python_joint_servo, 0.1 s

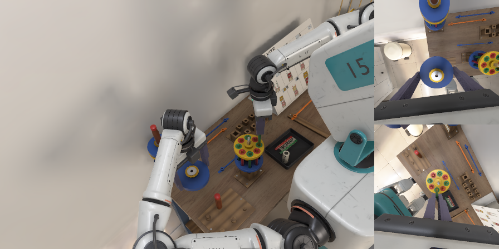R joints 139 8 -112 95 -41 78 19, 365 6 1045, -1 0 -100, 79 -62 0, 9. L joints 128 59 -103 110 -65 102 57, 388 281 1037, 0 0 -100, 11 -99 0, 105. Torso joints 297. Base. Camera -44 459 1806, 60 -28 -75, -59 -79 -17
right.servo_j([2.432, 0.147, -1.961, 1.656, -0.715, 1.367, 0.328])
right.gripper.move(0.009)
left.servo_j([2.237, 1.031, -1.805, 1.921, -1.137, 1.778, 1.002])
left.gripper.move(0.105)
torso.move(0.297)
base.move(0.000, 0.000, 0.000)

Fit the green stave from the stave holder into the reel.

right.servo_j([2.409, 0.144, -1.981, 1.699, -0.749, 1.310, 0.352])
right.gripper.move(0.000)
left.gripper.move(0.095)
